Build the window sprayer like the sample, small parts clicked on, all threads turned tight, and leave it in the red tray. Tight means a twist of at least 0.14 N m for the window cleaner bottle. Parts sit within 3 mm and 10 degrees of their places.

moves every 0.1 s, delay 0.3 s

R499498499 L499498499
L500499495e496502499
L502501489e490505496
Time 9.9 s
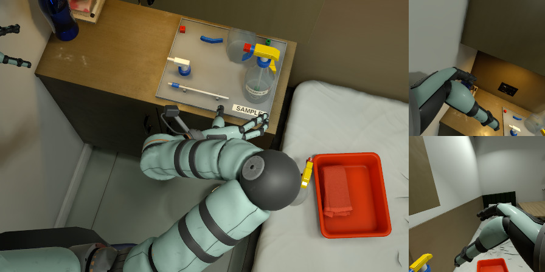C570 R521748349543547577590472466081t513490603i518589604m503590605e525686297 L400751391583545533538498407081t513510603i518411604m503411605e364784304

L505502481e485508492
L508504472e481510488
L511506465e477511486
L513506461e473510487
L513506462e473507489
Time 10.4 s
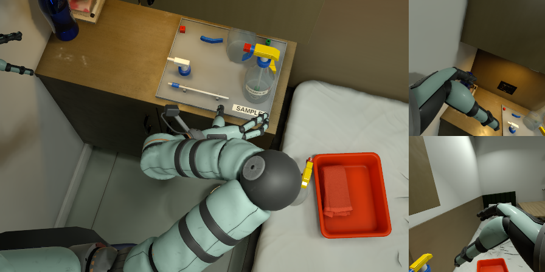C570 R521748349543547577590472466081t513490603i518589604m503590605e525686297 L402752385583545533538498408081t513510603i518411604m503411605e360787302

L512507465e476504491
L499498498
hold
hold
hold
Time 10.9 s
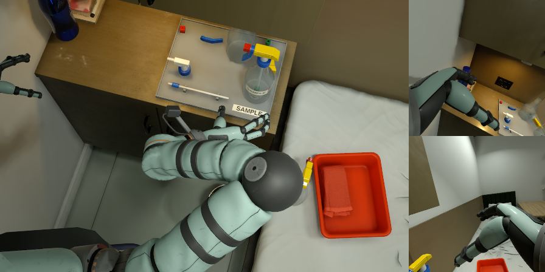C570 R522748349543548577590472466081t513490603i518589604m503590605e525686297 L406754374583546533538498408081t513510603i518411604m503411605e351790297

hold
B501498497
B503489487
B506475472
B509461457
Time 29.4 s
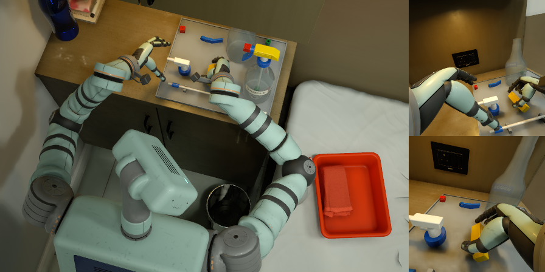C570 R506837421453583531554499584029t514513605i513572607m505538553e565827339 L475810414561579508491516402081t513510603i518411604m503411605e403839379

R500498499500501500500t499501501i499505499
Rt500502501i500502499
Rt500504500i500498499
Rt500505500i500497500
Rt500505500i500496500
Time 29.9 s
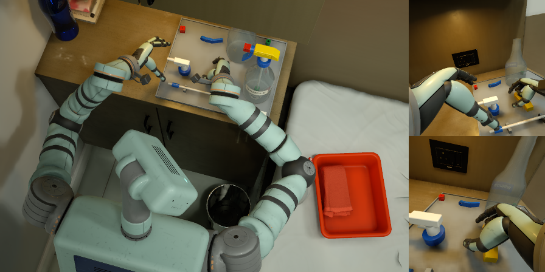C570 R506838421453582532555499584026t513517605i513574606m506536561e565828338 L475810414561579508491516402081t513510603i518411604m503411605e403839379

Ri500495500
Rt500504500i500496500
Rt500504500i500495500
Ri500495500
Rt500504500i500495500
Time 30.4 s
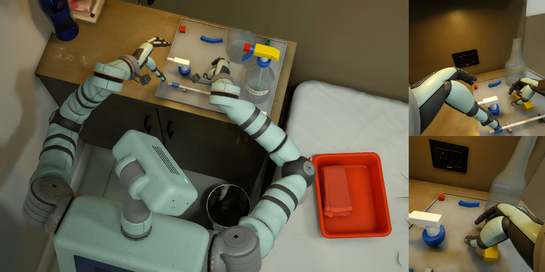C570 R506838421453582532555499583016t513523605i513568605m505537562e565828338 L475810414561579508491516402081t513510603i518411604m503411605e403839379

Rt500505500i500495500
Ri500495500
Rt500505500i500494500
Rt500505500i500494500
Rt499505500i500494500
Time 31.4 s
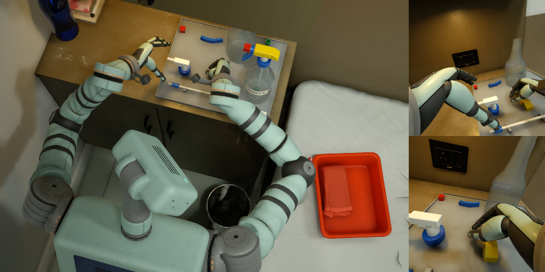C570 R506838421453582532555499583000t513536605i513552606m505537562e565828338 L475810414561579508491516402081t513510603i518411604m503411605e403839379

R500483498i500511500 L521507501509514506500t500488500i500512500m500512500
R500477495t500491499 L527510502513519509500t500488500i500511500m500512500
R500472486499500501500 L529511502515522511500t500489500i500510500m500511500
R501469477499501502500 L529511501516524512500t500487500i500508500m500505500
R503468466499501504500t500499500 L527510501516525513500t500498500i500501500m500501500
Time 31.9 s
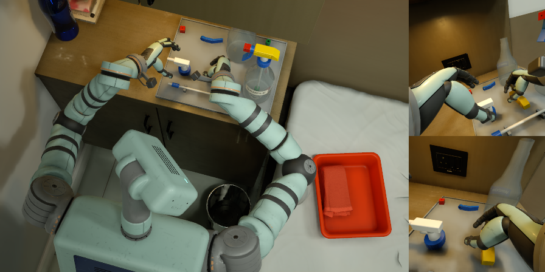C570 R506833420453582532555499583016t512520605i513560606m505537562e565826339 L482813415557582507474525407062t513498604i518424605m503423605e405841378

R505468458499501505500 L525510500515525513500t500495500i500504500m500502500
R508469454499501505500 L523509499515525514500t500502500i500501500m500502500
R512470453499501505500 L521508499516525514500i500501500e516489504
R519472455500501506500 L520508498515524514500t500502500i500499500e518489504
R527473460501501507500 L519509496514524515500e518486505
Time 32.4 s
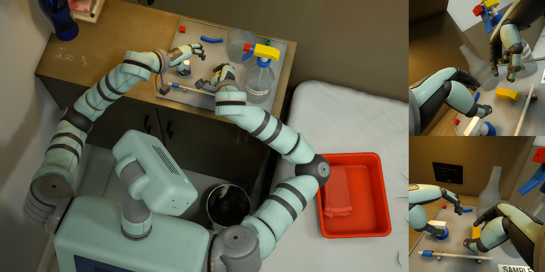C570 R508817404449580532557503582020t512517604i513561606m505537562e572817337 L496820416538592510429536439043t513487605i518433606m504431605e410838380

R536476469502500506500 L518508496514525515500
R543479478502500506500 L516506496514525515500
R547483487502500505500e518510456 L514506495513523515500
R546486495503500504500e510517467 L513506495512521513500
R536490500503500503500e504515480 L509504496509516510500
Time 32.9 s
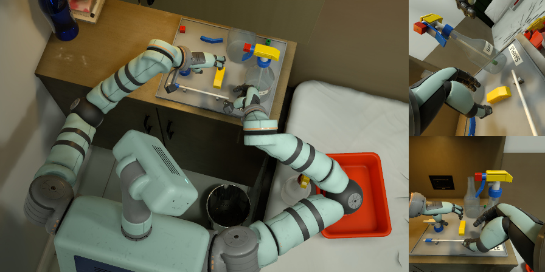C570 R522802383440572535557507582020t512517604i513561606m505537562e588808318 L507826415518596523403521489044t513489605i518433606m504432605e419830383

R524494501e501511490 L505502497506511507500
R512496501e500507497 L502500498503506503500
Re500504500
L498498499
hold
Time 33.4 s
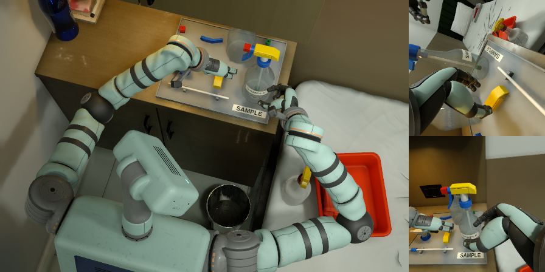C570 R542797382436567538557508582020t512517604i513561606m505537562e593813301 L513829414508593535402500522044t513489605i518433606m504432605e427823383

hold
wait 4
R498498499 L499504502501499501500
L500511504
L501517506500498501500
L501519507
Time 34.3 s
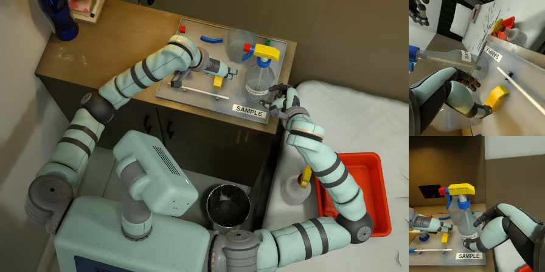C570 R543797382436567538557508582020t512517604i513561606m505537562e594813301 L513829414508593535403500523044t513489605i518433606m504432605e428823383

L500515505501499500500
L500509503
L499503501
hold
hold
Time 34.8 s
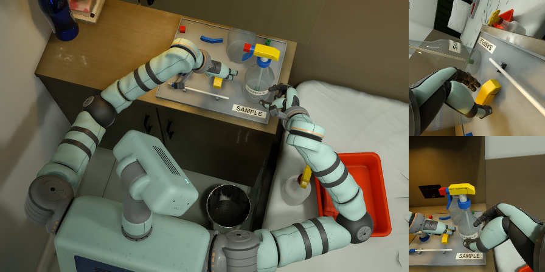C570 R542797382436567538557508582020t512517604i513561606m505537562e594813301 L513838418506593536402498520044t513489605i518433606m504432605e428827382

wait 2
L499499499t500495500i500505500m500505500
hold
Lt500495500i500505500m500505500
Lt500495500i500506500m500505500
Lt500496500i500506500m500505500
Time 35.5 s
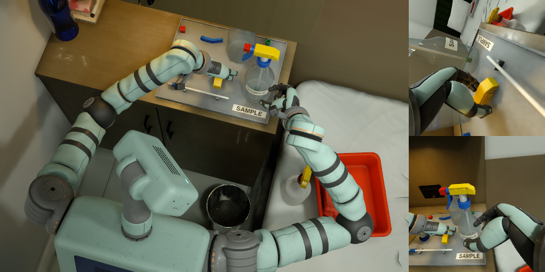C570 R542797382436567538557508582020t512517604i513561606m505537562e594813301 L513840418506593537402498520040t513487605i518435606m504435605e428827382

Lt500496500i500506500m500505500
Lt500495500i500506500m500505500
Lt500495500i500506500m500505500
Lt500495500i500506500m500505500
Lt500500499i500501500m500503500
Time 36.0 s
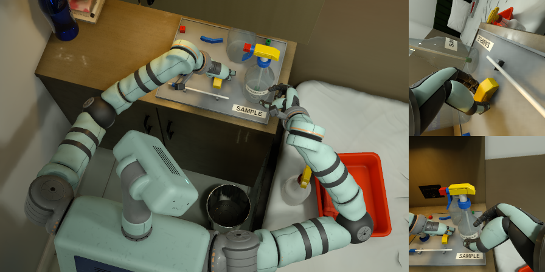C570 R542797382436567538557508582020t512517604i513561606m505537562e594813301 L513840418506593537402498520026t513481605i518443606m504442605e428827382

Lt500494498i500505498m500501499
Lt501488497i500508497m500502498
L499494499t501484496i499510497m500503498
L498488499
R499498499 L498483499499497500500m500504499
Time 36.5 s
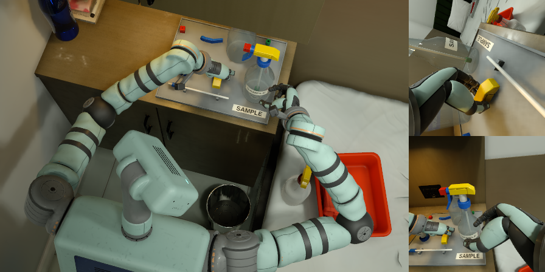C570 R542797382436567538557508582020t512517604i513561606m505537562e594813301 L513840418506593537402498520021t513479604i518447606m504446605e428827382

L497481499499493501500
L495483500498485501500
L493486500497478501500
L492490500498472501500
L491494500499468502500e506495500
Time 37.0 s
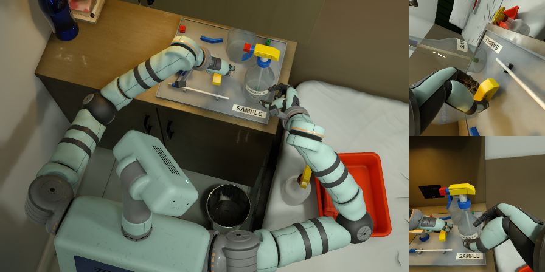C570 R542797382436567538557508582020t512517604i513561606m505537562e594813301 L513833418502593536401498511020t513478604i517447606m503446605e429824383

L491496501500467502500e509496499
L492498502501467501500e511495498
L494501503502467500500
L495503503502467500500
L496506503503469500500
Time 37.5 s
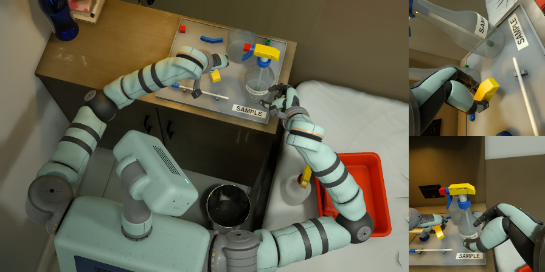C570 R542797382436567538557508582020t512517604i513561606m505537562e594813301 L508830419481594528410495456020t513478604i517447606m503446605e430820384

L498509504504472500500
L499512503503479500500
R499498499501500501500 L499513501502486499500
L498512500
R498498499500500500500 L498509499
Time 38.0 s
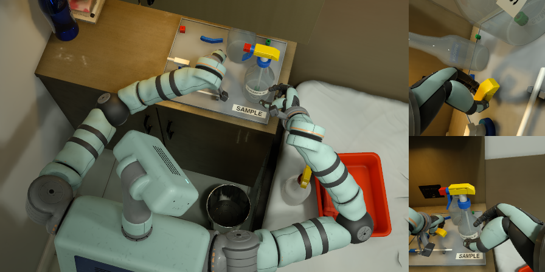C570 R542797382436567538557508582020t512517604i513561606m505537562e594813301 L506834421467593518449498414020t513478604i517447606m503446605e439818381

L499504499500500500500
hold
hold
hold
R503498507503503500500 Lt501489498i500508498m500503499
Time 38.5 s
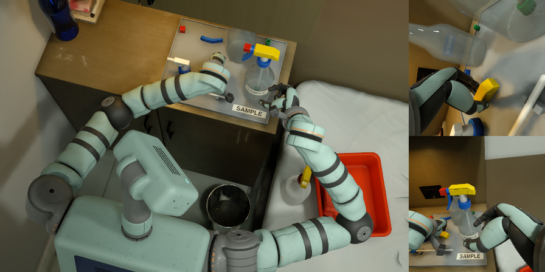C570 R542797382436567538557508582020t512517604i513561606m505537562e594814301 L506840422466593516457499410020t513478604i517447606m503446605e441821379

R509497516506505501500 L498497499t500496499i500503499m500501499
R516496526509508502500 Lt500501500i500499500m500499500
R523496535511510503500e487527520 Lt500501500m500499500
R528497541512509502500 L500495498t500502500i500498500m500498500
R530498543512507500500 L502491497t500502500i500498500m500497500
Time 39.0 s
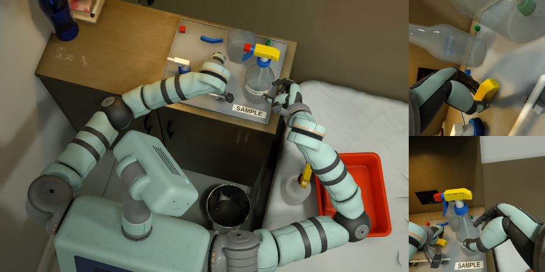C570 R546796387437563545561504579020t512517604i513561606m505537562e593816302 L506839422466593516457499410021t513479605i517446606m503445605e441821379

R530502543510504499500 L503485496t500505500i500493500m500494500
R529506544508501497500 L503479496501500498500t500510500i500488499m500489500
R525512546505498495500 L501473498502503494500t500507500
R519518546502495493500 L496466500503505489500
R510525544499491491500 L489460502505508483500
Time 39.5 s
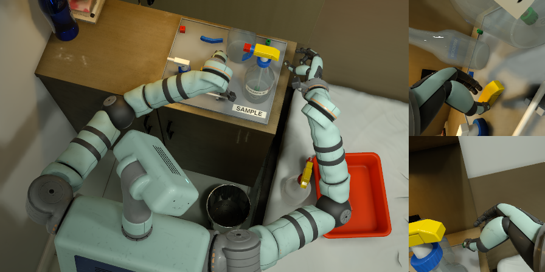C570 R562797411442551563569490572020t512517604i513561606m505537562e585828313 L507835421466593516457500410031t512483605i517441606m503440605e443819379

R502530542497487489500 L485456503507510478500e463500515
R493535537495482487500 L482454503508511474500
R485538530494478486500 L482454503509511472500
R479537522494476486500 L482458503509510474500
R476534515495476486500 L483463503509508477500
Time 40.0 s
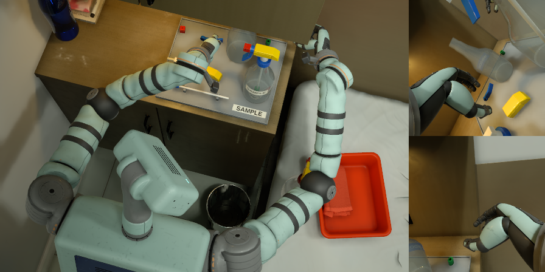C570 R569811436440561551552482583020t512517604i513561606m505537562e576827328 L505814423499596528448523418044t512489605i517432605m503432605e433817384

R479525508497480489500 L487472502507506482500
R484515502498487493500 L491482501505504488500
R492506499499494497500 L495490500503502494500
R497500498500498499500
hold
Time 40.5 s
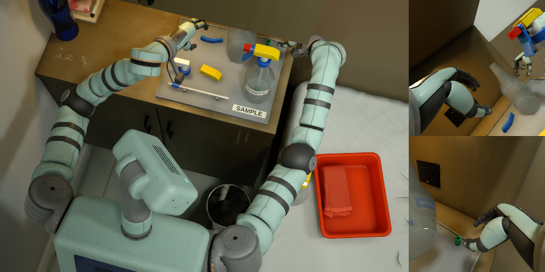C570 R558831445441579520509483598020t512517604i513561606m505537562e563817344 L498795425542582538453556432044t512489605i517432605m503432605e415822386

hold
L499499499
hold
R499497496
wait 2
R498498497
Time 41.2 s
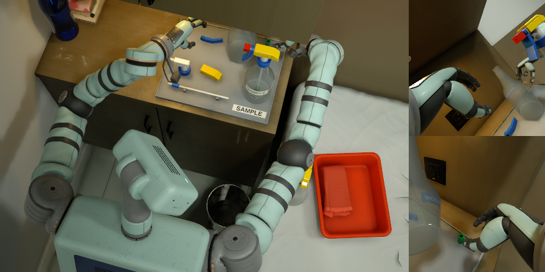C570 R557832445442580517506483598020t512517604i513561606m505537562e561815346 L497794425545580539454558433044t512489605i517432605m503432605e413823386

hold
R498499498t500502500i499498500
R495503499t500505499i500495499
R491508500t500502500i500498500
R488514501
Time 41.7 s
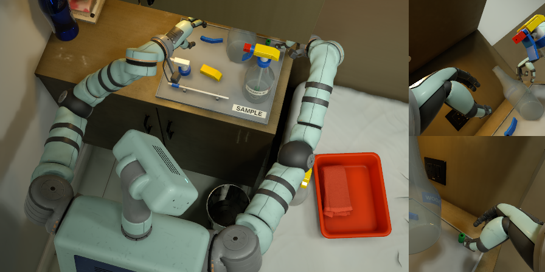C570 R557832444442580517506483598020t512517604i513561606m505537562e561816345 L497794425545580539454558433044t512489605i517432605m503432605e413823386

R486516502i500501500
R488512501
R492507500
hold
R498499498
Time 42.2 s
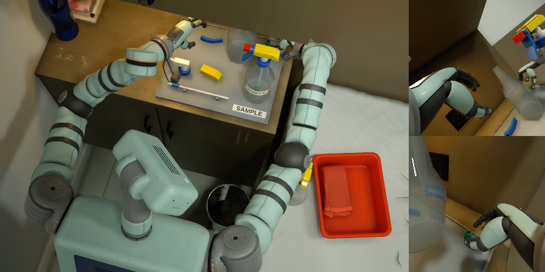C570 R553838446442580517506483598016t512519604i513559606m505537562e559820345 L497794425545580539454558433044t512489605i517432605m503432605e413823386

hold
hold
R498499498t500505500i500495500
hold
R498500498t500505500i500495500
Rt500505500i500495500
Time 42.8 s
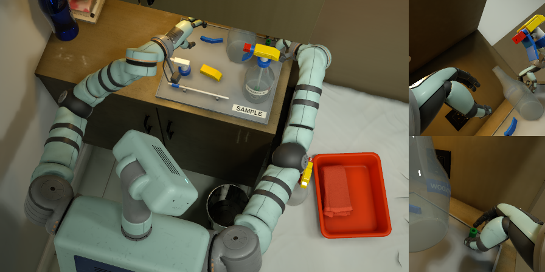C570 R551840446442580517506483598016t513520604i513559605m505537562e558821346 L497794425545580539454558433044t512489605i517432605m503432605e413823386

Ri500495500
Rt499505500i500495500
Rt499505500i501495500
Rt499506500i500497500
Rt499505498i500496498
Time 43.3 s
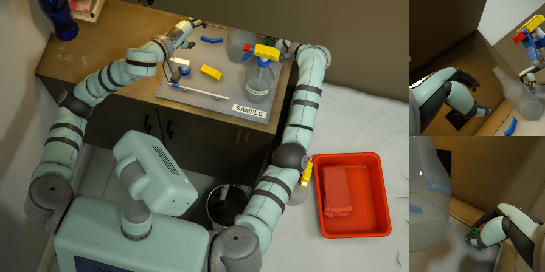C570 R551841446442580517506483598006t514525605i513551606m505537562e558821346 L497794425545580539454558433044t512489605i517432605m503432605e413823386

R498498499t499508497i501492497m500500498
R499493499t500511496i502489496m500500497
R500487497i502491497
R502481492501500500500i501495498m500500497
R504477486503500502500t499497502i499504502m500500503
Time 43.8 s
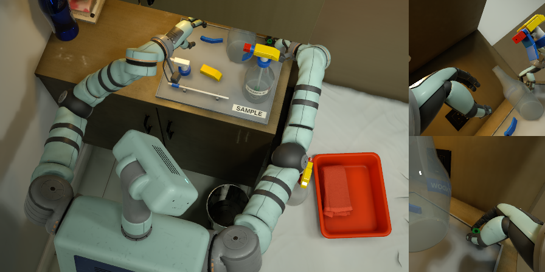C570 R551841447442580517506483598000t513531604i514545604m506537561e558821346 L497794425545580539454558433044t512489605i517432605m503432605e413823386

R509475475506501505500t499500502i499501502
R513474464508501507500t500501501
R515474456509501509500t500505500i500497500
R513475454509501509500t501504499i501496499
R507484471506500506500t501508497i502492497m500500498
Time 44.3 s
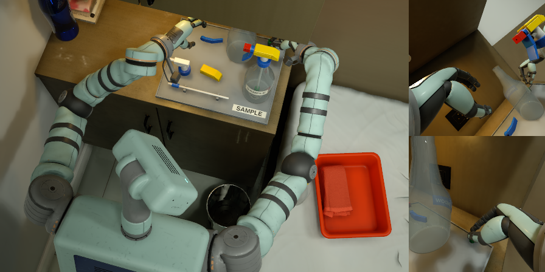C570 R554830439439576523508477597000t512532605i514545606m506537562e564825340 L497794425545580539454558433044t512489605i517432605m503432605e413823386

R501494491t501509496i502490496m500500497
Rt500505499i500496499
R499498500500500500500t500504499i500496499m500500497
R499498499i500496499
R499500503499501499500t500501499i500499499m500500499
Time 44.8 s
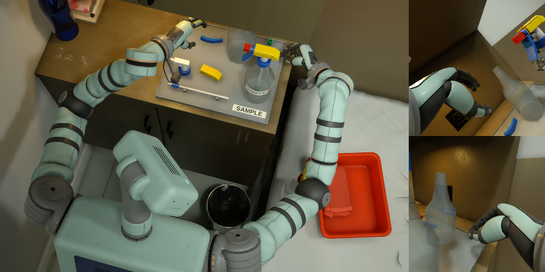C570 R558822425432566531512468594000t513535604i515543605m506537560e574834325 L497794425545580539454558433044t512489605i517432605m503432605e413823386

R500504509496502499500t500494500i499507500m500500502
R500508518493503499500t500488500i499513500m500500504
R500512527491504498500t501489500i499515500
R501514530490504498500i499510499
R501513530490505498500
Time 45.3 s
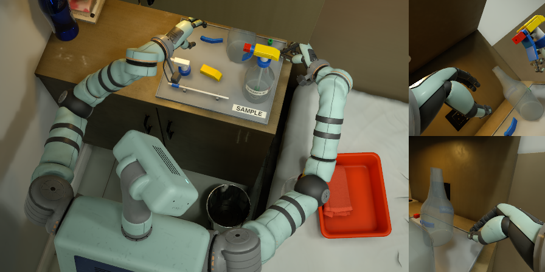C570 R559824428433568530513472595000t512531604i514544606m506537559e573833327 L497794425545580539454558433044t512489605i517432605m503432605e413823386

R501510523492504498500
R500506515495503498500
R499502507
R499500501499501499500
hold
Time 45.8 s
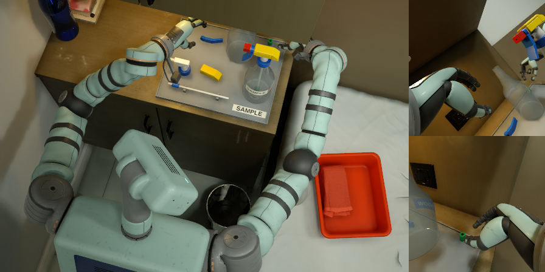C570 R560831443436574522519488597013t513522604i513557606m506537562e565821341 L497794425545580539454558433044t512489605i517432605m503432605e413823386

hold
R496501499
R492505500
R489509501
R487511501501501499500
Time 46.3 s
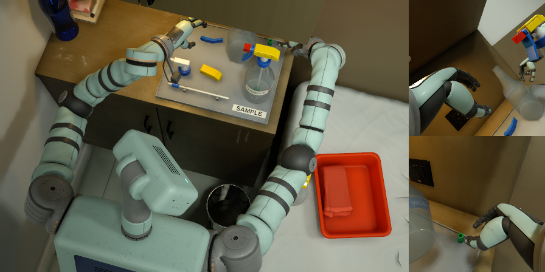C570 R560832445437575521520489597013t513522604i513557606m506537562e563818343 L497794425545580539454558433044t512489605i517432605m503432605e413823386

R488510501
R491508501500500500500
R493505500
R494502499
R496500499
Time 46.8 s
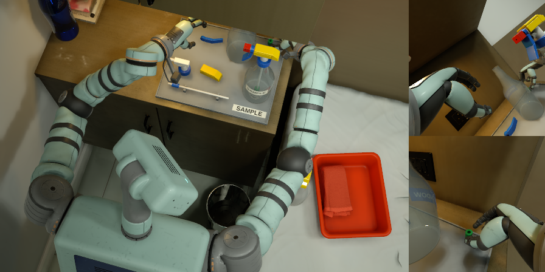C570 R555839446438575522521489597013t513522604i513557606m506537562e561823343 L497794425545580539454558433044t512489605i517432605m503432605e413823386

hold
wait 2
R500498498t500505500i501495500
R501498498
Rt499505500i500495500
Rt500505500i500495500
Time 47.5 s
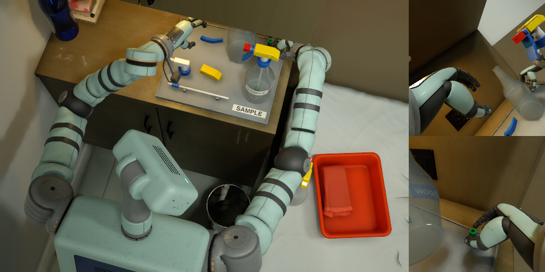C570 R553840447438575522521489597013t513522604i513557606m506537562e560824344 L497794425545580539454558433044t512489605i517432605m503432605e413823386

Rt500504500i500494500
Rt500502499i500497499
Rt500505498i501493497m500500499
Rt501510497i502490496m500500497
Rt501510497
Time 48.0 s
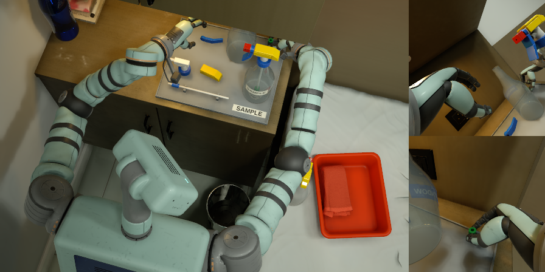C570 R554840447438575522521489597005t513527605i513551606m506537562e560823344 L497794425545580539454558433044t512489605i517432605m503432605e413823386

Rm500500497
Rt501510497m500500497
hold
R499496498
R499494498t502510497m500500497
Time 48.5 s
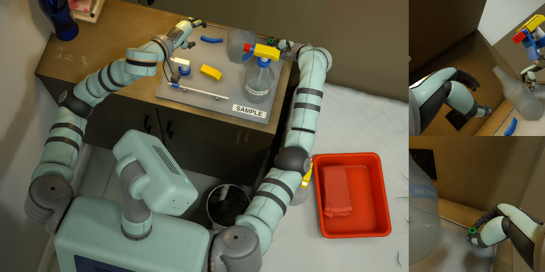C570 R554840447438575522521489597003t512528604i514550605m506537559e560823344 L497794425545580539454558433044t512489605i517432605m503432605e413823386

R499493498
R499492498
R499490498m500500498
R498489498
R498489498
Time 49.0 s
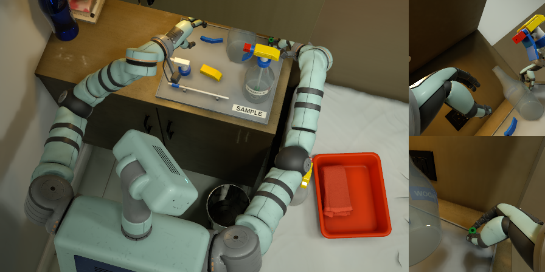C570 R554839447438575522521489597003t512528604i514550605m506537555e560823344 L497794425545580539454558433044t512489605i517432605m503432605e413823386

R499490498
R499493498
hold
hold
R502490494502501500500
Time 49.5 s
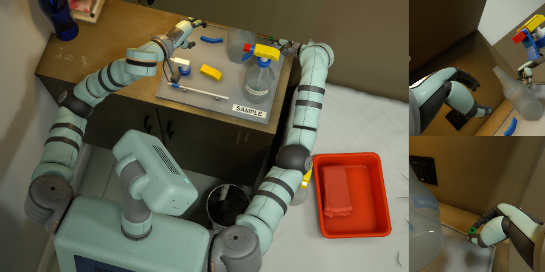C570 R554834447438575522521489597003t512528604i514550605m506537553e561821344 L497794425545580539454558433044t512489605i517432605m503432605e413823386

R506481489503502500500
R510471484505504500500
R513462480507505500500
R515457476508505501500
R514454473508506501500
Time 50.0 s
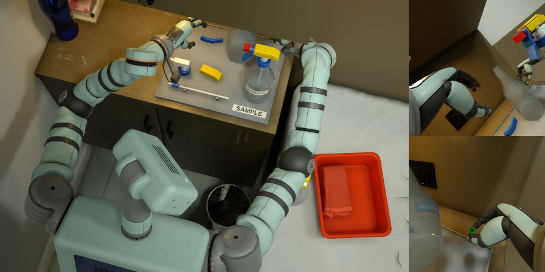C570 R555830445438575525522487597003t512528604i514550605m506537553e563822342 L497794425545580539454558433044t512489605i517432605m503432605e413823386

R512453471508507501500
R509453470509507501500
R506454468509507501500
R503455466509507502500
R497457463509508502500
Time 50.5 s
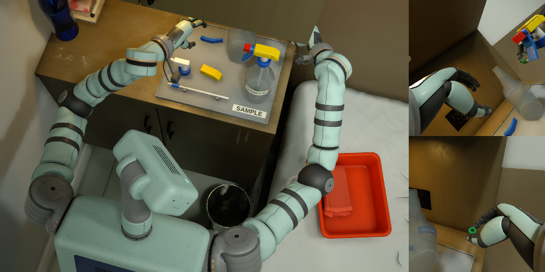C570 R563807433442570543534473590003t512528604i514550605m506537553e576823330 L497794425545580539454558433044t512489605i517432605m503432605e413823386

R492461461508508502500
R484465460508509502500e509499483
R477471461507509502500e506500487
R469480463506509503500e505499491
R462489465504509504500e503498496
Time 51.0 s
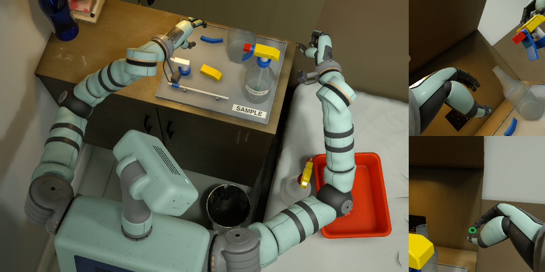C570 R564784414449559562548459578003t512528604i514550605m506537553e586820317 L497794425545580539454558433044t512489605i517432605m503432605e413823386

R456500472502508504500
R453509479500507504500t503510497i501492497m500501500
R452517487498506504500
R453523495496506504500
R456529503494505504500
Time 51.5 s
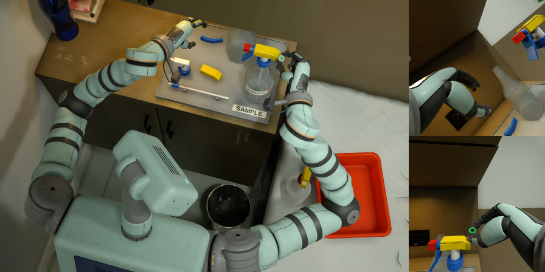C570 R547776395458550576563455563003t512528604i514550605m506537553e588819313 L497794425545580539454558433044t512489605i517432605m503432605e413823386

R459532510493504504500
R462534515493503503500
R466535520492502502500
R470535524491502502500
R474536527491502502500
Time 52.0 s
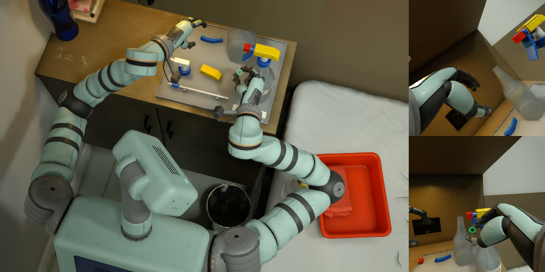C570 R522790394463552577573465559004t514528604i513550605m506538553e578819328 L497794425545580539454558433044t512489605i517432605m503432605e413823386

R478536531491502502500
R481535534491502502500e480506512
R484534536491501501500e482501512
R487533537491501501500e483499511
R490533536491501501500
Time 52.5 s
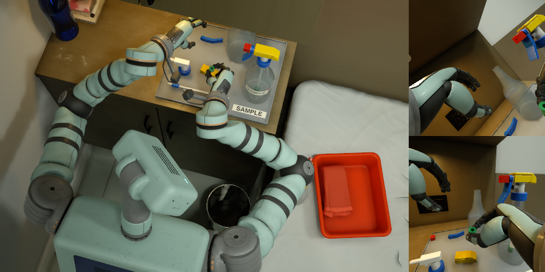C570 R506812409464563569577478560004t514528604i513550605m506538553e562828340 L497794425545580539454558433044t512489605i517432605m503432605e413823386

R493531533492500501500t500509497
R496527526495500500500
R499523517497500500500
R501516507
R501510501
